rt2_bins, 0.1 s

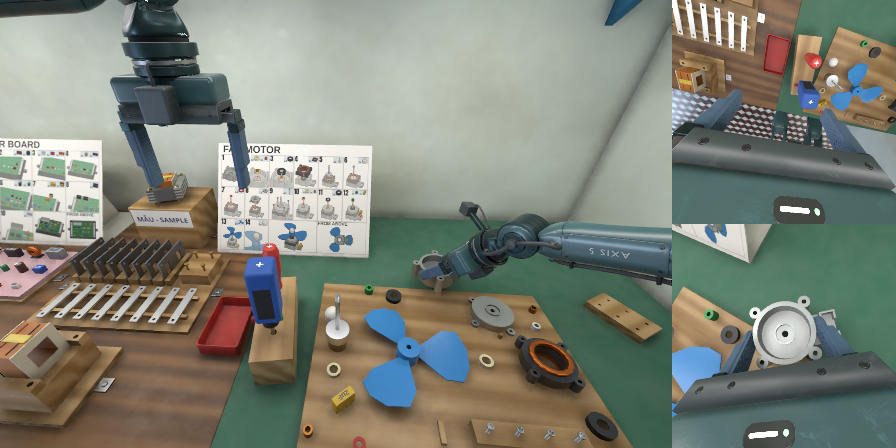R 616 -203 70, 50 39 -77, 62 -79 1, 79. L 459 205 346, 0 0 -100, 0 -100 0, 110. Base. Camera 119 4 496, 84 4 -54, 5 -100 0

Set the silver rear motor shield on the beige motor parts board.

0 112 129 128 129 128 150 90 128 128 128 128 128 128 0 128 128 128
